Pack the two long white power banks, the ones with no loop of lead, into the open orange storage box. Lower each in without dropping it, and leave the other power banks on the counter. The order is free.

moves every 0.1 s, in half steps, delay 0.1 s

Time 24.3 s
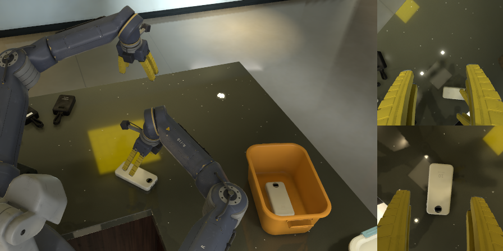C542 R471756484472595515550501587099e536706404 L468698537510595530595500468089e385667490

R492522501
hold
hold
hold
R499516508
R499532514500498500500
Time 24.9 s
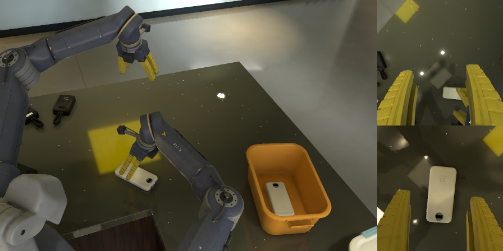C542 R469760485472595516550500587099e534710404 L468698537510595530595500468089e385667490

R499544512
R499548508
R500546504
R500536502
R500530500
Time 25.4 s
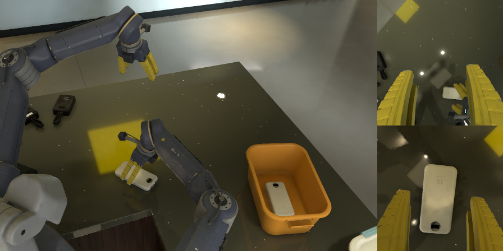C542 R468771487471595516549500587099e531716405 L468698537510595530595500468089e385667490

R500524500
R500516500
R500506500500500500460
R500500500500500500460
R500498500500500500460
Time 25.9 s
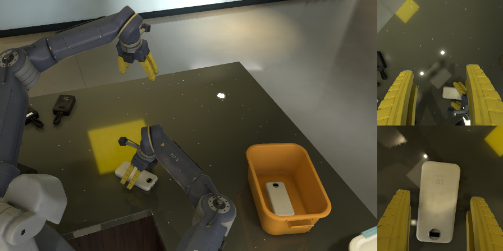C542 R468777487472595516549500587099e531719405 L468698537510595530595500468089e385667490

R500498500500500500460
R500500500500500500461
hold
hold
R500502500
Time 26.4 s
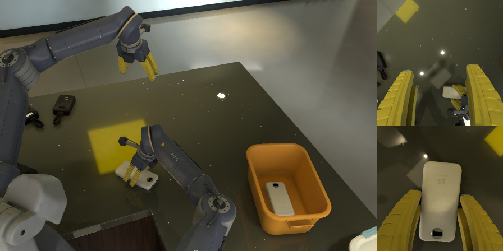C542 R468776487471595516549500587069e531719405 L468698537510595530595500468089e385667490

R500500500
R500486500
R500466500
R500442500
R500428500e504462504
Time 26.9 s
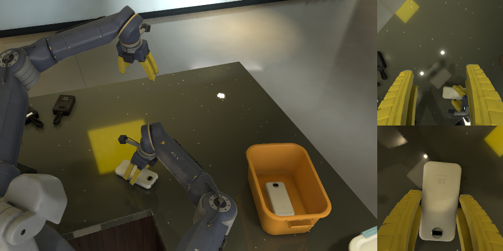C542 R468773487471595516549500587067e531717405 L468698538510595530595500468089e385667490

R500434500e502466504
R500450500
R500474500
R500490500
hold
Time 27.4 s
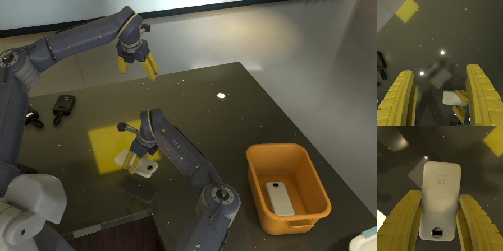C542 R468759487472595516549500587067e532709406 L468698537510595530595500468089e385667490

hold
R520488498500504500500
R543478494500508500500
R567466488500512500500
R584458485500518500500
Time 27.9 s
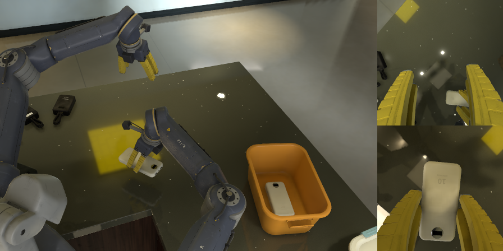C542 R474756486472595517552500585067e535708404 L468698537510595530595500468089e385667490

R598452482500520500500
R606452481500522500500
R612454482500522500500
R612456480500522500500
R612460480498524500500e556482451
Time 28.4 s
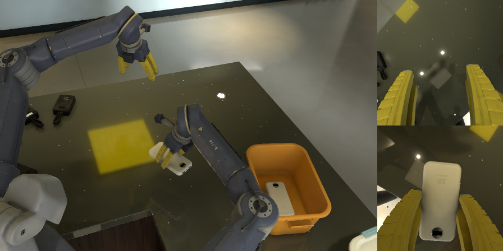C542 R502744481476594523568499573067e553700393 L468698537511595530595500468089e385667490

R614464480498524500500
R616470480500524500500
R616472480500524500500
R616476480500524500500
R616480480500524500500
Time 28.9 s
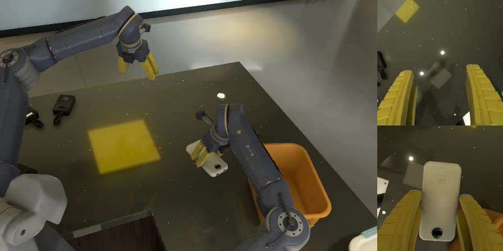C542 R533735475481594527583500556067e567696379 L468698537511595530595500468089e385667490

R618484478500524498500
R620488478500526498500
R618490480500526500500
R620494480500524500500
R618496478500524498500
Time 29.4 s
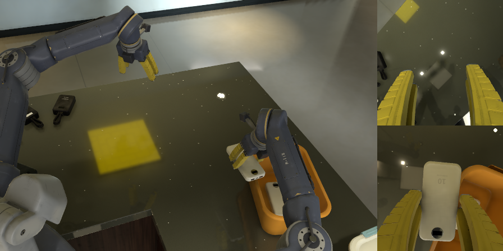C542 R565732470488594531593501536067e576692368 L468698537510595530595500468089e385667490

R616500478500524498500e516504475
R608500479500524498500
R596502484500520500500
R573498488500516498500
R549500490500510498500
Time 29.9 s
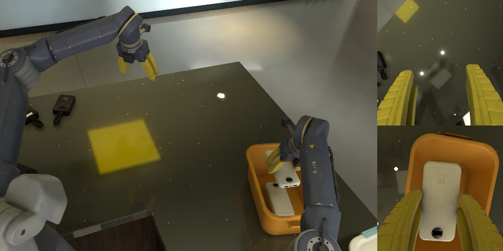C542 R593732464494594532599501516067e580692362 L468698537510595530595500468089e385667490

R524500496500506498500
R508498499
hold
hold
R498522500
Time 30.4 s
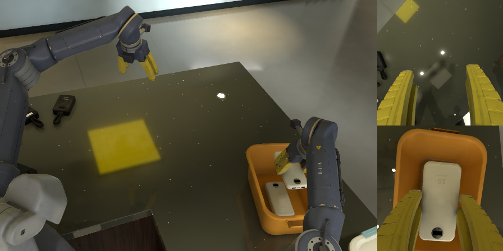C542 R598732463496594533599500513067e580692362 L468698537510595530595500468089e385667490

R498544500
R500564500
R500572498
R500580500
R500582500
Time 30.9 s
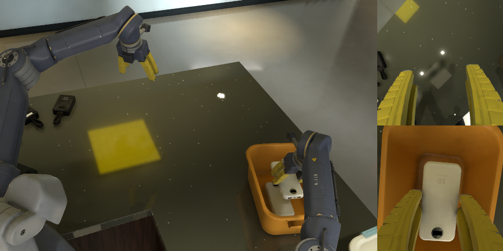C542 R598747463496594532599500512067e581699361 L468698537510595530595500468089e385667490

R498578500
R498570500
R500552500500500500500
R500536500
R500526498
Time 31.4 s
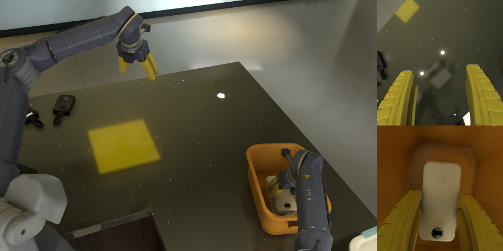C542 R598766463496594532599500513067e581711360 L468698537510595530595500468089e385667490

R500524498
R500512500
R500510500500500500521
hold
hold
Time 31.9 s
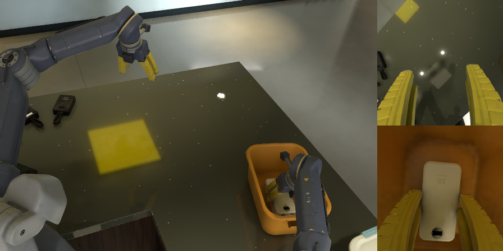C542 R598769463496594533599500513067e580713360 L468698537510595530595500468089e385667490

hold
hold
hold
hold
hold
R500478500
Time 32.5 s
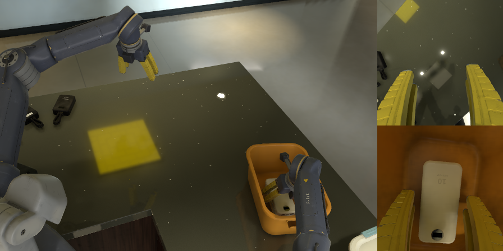C542 R598770463496594533599500513088e580714360 L468698537510595530595500468089e385667490

R500454500
R500432500
R500420500
R500402500e499446506
R498390500498500500511e497440508
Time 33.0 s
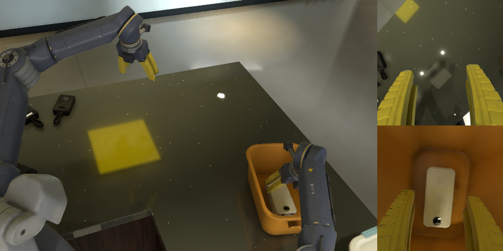C542 R598754463496594533599500513088e581706360 L468698537510595530595500468089e385667490

R496386498
R493388491
R480400472
R466412451
R455430436
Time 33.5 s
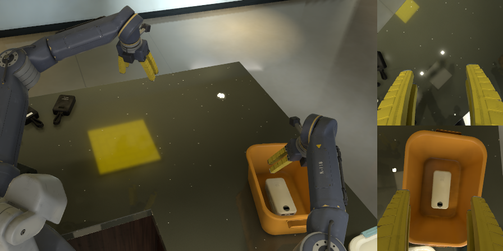C542 R595725459496595532599499512100e582689359 L468698538510595530595500468089e385667490

R454448434
R461464444
R473476460
R486488479
hold
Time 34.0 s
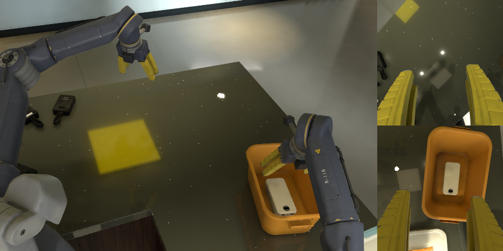C542 R585713445497594533599499512100e588682343 L468698537510595530595500468089e385667490

hold
hold
hold
hold
hold
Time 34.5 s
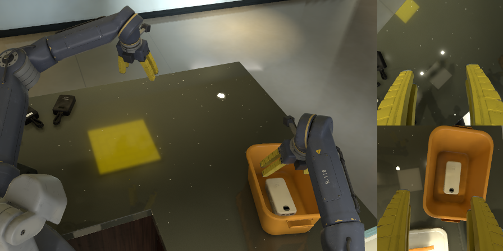C542 R585714445496595532599500513100e587682343 L468698537510595530595500468089e385667490

hold
hold
hold
hold
hold
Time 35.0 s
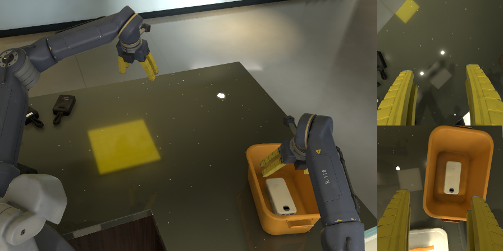C542 R585714445496595532599500513100e587682343 L468698537510595530595500468089e385667490

done
